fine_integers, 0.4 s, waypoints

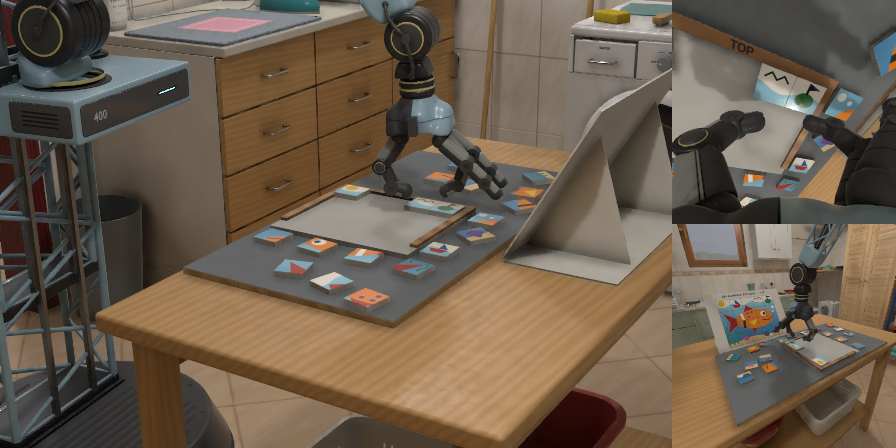R 731 105 59, 8 2 -100, 98 19 8, 47, tips 0 -36 158, 30 124 157, 0 34 160, -30 124 157. Camera 1407 -1544 667, -43 83 -35, 89 45 -3
73141,10501,5896,19610,23846,971,4665,0,-3577,15814,3034,12390,15722,0,3418,16040,-3034,12417,15729

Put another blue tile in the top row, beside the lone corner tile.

76882,3997,5804,11941,28783,1075,4678,0,-3598,15822,3034,12466,15726,0,3381,16028,-3034,12439,15715
